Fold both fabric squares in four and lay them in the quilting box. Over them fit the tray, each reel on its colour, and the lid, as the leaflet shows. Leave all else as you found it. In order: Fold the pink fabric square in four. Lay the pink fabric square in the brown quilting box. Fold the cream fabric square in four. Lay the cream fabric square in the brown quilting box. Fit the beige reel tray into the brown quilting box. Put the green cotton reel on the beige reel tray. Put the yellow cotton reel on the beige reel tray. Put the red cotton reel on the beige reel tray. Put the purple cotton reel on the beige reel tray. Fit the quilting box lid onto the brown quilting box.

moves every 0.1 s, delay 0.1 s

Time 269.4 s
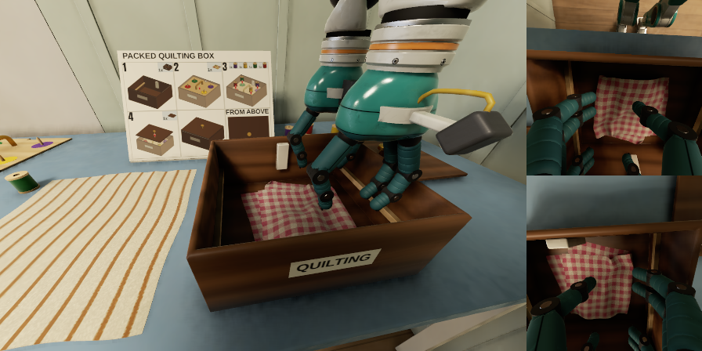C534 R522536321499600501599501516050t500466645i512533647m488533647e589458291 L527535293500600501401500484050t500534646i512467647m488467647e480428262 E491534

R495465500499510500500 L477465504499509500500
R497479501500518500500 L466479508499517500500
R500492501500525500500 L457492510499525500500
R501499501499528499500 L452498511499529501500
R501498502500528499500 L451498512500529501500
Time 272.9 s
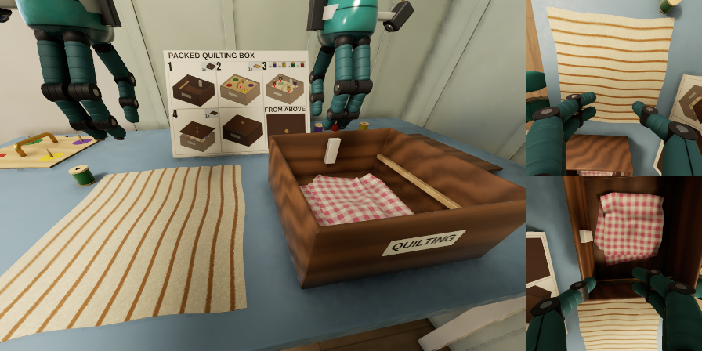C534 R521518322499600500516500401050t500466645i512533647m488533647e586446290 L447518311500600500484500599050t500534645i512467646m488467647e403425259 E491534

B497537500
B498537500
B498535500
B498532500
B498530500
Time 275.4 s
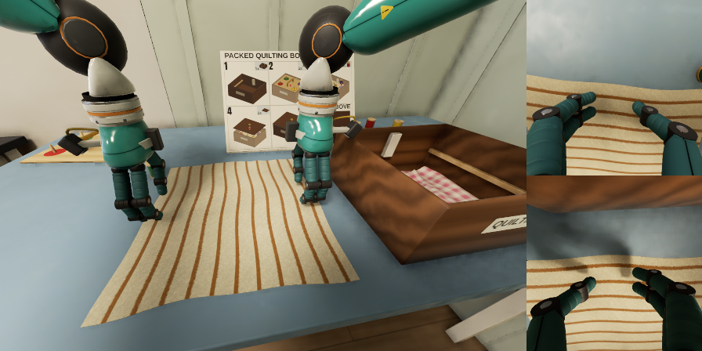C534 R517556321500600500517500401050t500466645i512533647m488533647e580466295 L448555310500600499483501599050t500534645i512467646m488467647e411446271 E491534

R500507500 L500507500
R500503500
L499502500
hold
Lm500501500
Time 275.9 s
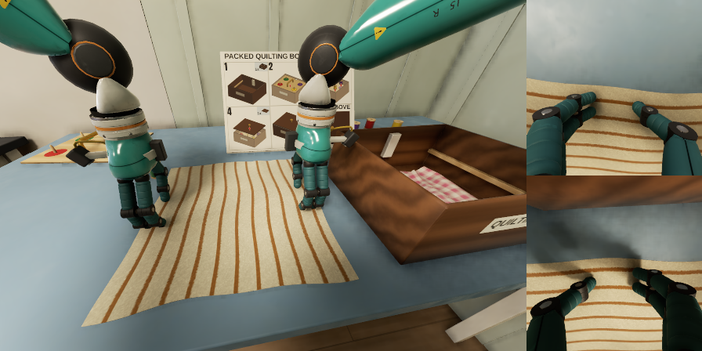C534 R517559322500600500517500401050t500466645i512533646m488533647e580469295 L448559310500600500483500599050t500534645i512467646m488467646e412448272 E491534

hold
R500503500
L499503500
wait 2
Ri500499500m500499500
Li500500501
Rt500500501i500499501
hold
Rt500504500i500496500m500496500 L499503501t500496500i500504500m500504500
R500503501t500505500i500495500m500495500 L499503502t500495500i500505500m500505500
R500503502t500505500m500495500 L499503503
R500503502t500505500i500495500m500495500 L499503503t500495500i500505500m500505500
R500503502t500505500i500495500m500495500 L499503502t500495500i500505500m500505500
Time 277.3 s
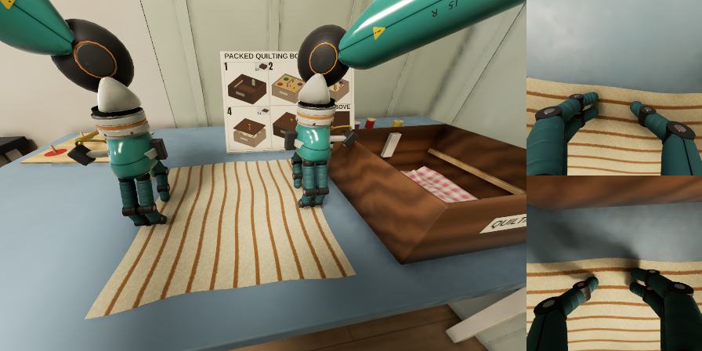C534 R517559322499600500517500401043t500469646i512530646m488529646e580469295 L448559311500600500483500598043t500531645i512470646m488470646e412448272 E491534

R500503503t500505500m500495500 L499503502t500495500i500505500
R500504503t500505500i500495500m500495500 L499503503t500495500i500505500m500505500
R500504503t500505500i500495500m500495500 L499503503t500495500i500505500m500504500
R500503502t500505500m500495500 L499503503t500496500m500504500
R500503502t500505500i500496500m500495500 L499504503t500496500i500505500m500504500
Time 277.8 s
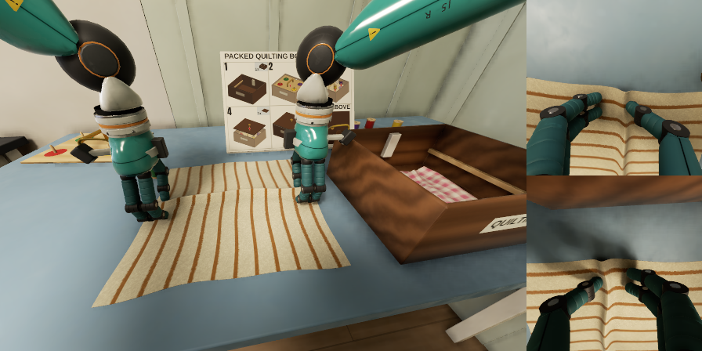C534 R516559324499600500517500401032t500475645i512525646m488523646e579469295 L448559312500600500483500599032t500525645i512475646m488476646e412449272 E491534

R500504502t500505500i500496500m500495500 L499504503t500496500m500504500
R500504503t500505500i500496500m500495500 L499503503t500496500i500505500m500504500
R500504503t500504500i500496500m500495500 L499503503t500496500i500504500m500504500
R500504503t500504500i500496500m500495500 L499504503i500504500m500504500
R501504502t500504500m500496500 L499504503t500497500i500504500m500504500
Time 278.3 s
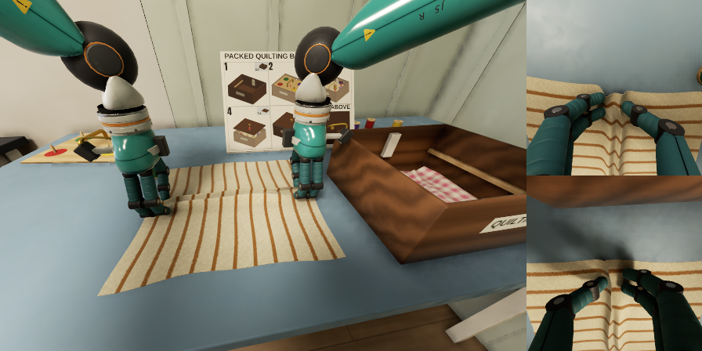C534 R516559326499600500517500401019t500482645i512519646m488516646e578469296 L447559313500600500483500598022t500519645i512479646m488480646e412450272 E491534

R501504502i500497501m500496501 L499504503t500497501i500504501m500504501
R500504503t500503501i500497501m500496501 L499504503t500497501i500504501m500504501
R500504503t500504500i500496500m500495500 L499504503t500497500i500504500m500504500
R500504504t500504500i500495500m500494500 L499504504t500496500i500505500m500505500
R500504504t500505500i500495500m500494500 L499504504t500496500i500506500m500506500
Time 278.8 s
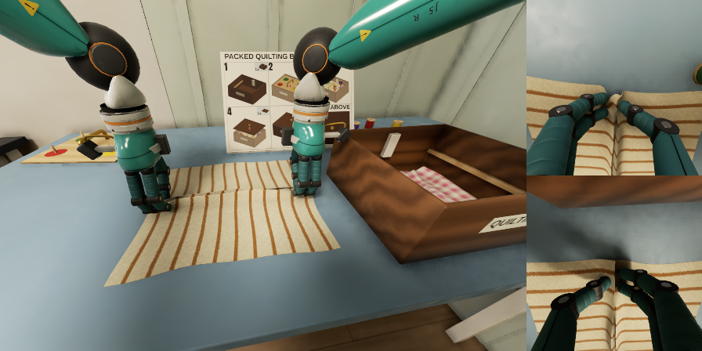C534 R516559327499600500517500401010t500487645i512516647m488512647e577470296 L447559315500600499483501598013t500514645i512483647m488484647e412451273 E491534

R500504504i500495500m500499500 L499504503t500496500
Rt500505500i500495500 Lt500496500i500505500m500505500
Rt500506500i500495500 L498504501t500496500i500505500m500505500
R501504500500500499500t500503500i500494500 L498503501t500496500i500505500m500505500
Rt500500499i500494499 Lt500496500i500505500m500505500
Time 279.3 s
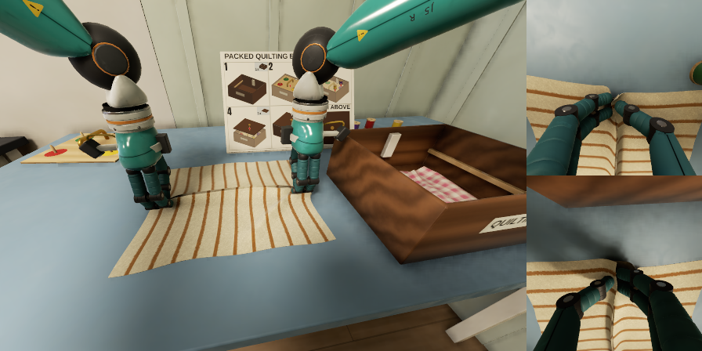C534 R515559328499600500517500401002t500492646i512511647m488511647e577470296 L447559316500600500483500599002t500509645i512489647m488491647e412451273 E491534

Rt500505497i500495498m500495498 Lt500501500i500506500m500506500
Rt500513494i500491496m500489496 Lt500496498i500504498m500504498
Rt500520490i500486493m500484493 Lt500488495i500509496m500510496
Rt500521489i500485493m500483493 Lt500481491i500514493m500514493
R502503500m500485493 Lt500479490i500515493m500516493
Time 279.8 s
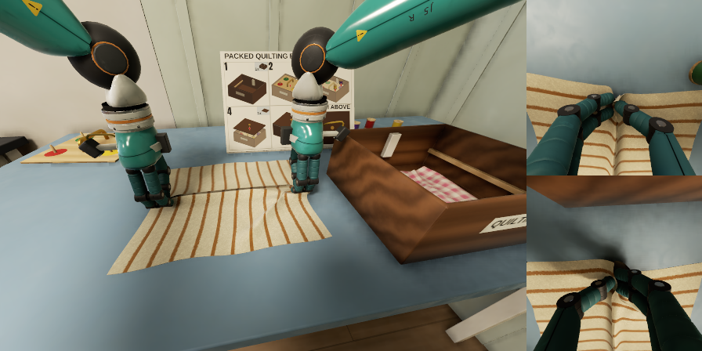C534 R515559328500600500517500401000t500493645i512508646m488508646e577470296 L447558316500600500483500599000t500509645i512492646m488492647e412451273 E491534

hold
hold
Lt500481490
R501494502 L498494501
R499477507 L497478506
R498462511 L496463512m500515493
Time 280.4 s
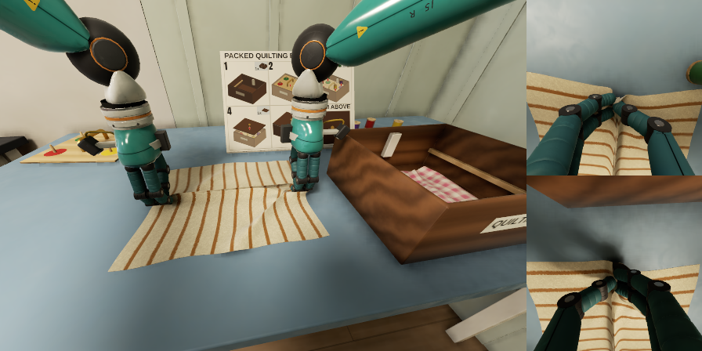C534 R515557328500600500517500401000t500494645i512506646m488507646e577469296 L447556317500600500483500599000t500506645i512494646m488493647e412450272 E491534

R498457512500501500500 L495458512
R498459511 L495459512500501500500
R498460512 L495460512
R497460512 L496460512
R497459512 L495459512
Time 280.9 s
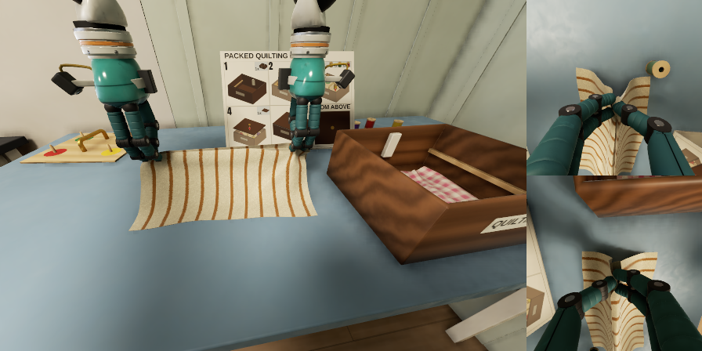C534 R513534335499600500516500401000t500495645i512506646m488507646e576459296 L445534323500600500484500599000t500506645i512494646m488493647e409441269 E491534

R497461511500501499500 L496461512
R498466509 L496466510
R499475507 L497474508
R499483505 L498483506
R500491503 L499491503
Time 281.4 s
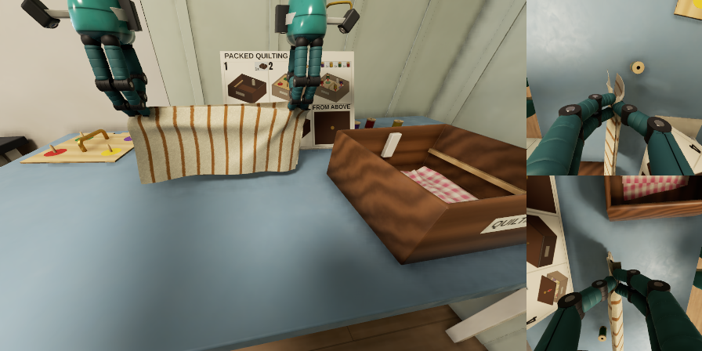C534 R512516339500600500516500401000t500495645i512506646m488507646e573451295 L443516328500600500484500599000t500506645i512494646m488493647e410434266 E491534

L499497501
hold
hold
hold
hold
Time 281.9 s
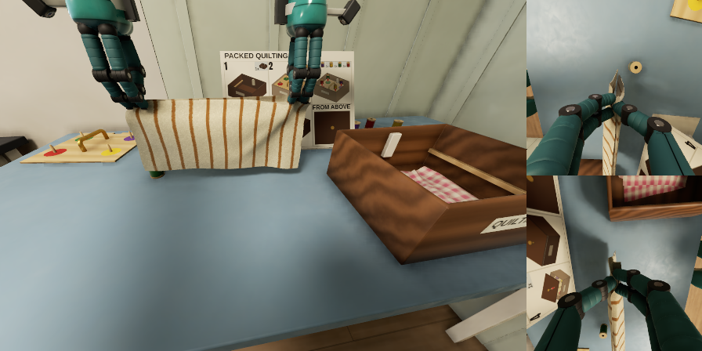C534 R512515340500600500516500401000t500495645i512506646m488507646e572450295 L443514329500600500484500599000t500506645i512494646m488493647e410433266 E491534

hold
hold
hold
hold
hold
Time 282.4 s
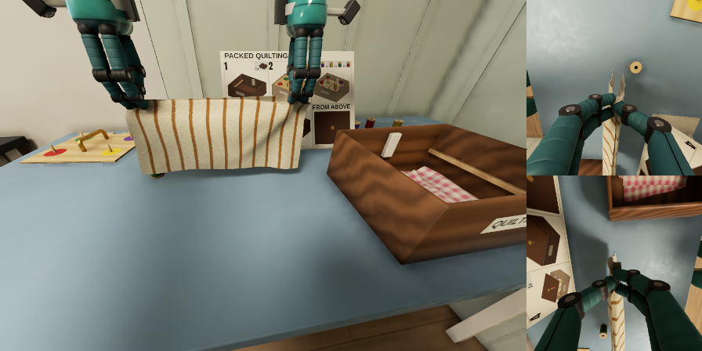C534 R512515340500600500516500401000t500495645i512506646m488507646e572450295 L443514329500600500484500599000t500506645i512494646m488493647e410433266 E491534

hold
hold
hold
R501513491 L501513491
R502525481 L503525481e495499498
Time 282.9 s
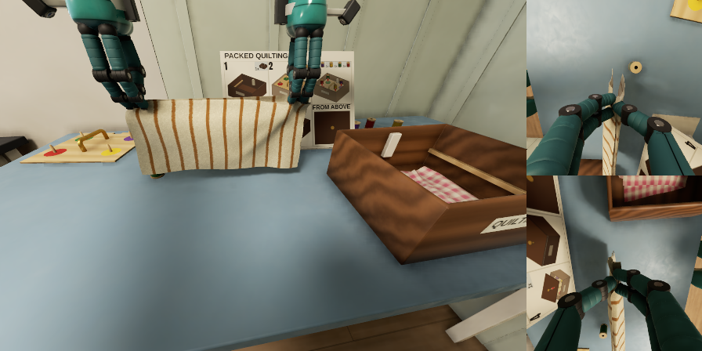C534 R512515339500600500516500401000t500495645i512506646m488507646e572450295 L443515329500600500484500599000t500506645i512494646m488493647e410433266 E491534

R504530475 L503530475
R504528474e515506498 L504527474
R504525471e514504496 L504525471
R505525468e514505496 L504525469
R505524468 L504524468
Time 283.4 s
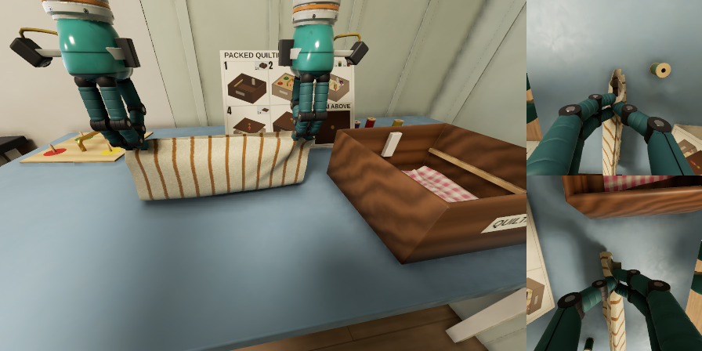C534 R513529326500600501516501401000t500495645i512506646m488507646e579453294 L445529315500600500484500599000t500506645i512494646m488493647e407433264 E491534

R505526467 L504525467
R505524467 L505524467
R505524466 L505524467
R505524467 L505523467
R505524467 L504523467e495511502
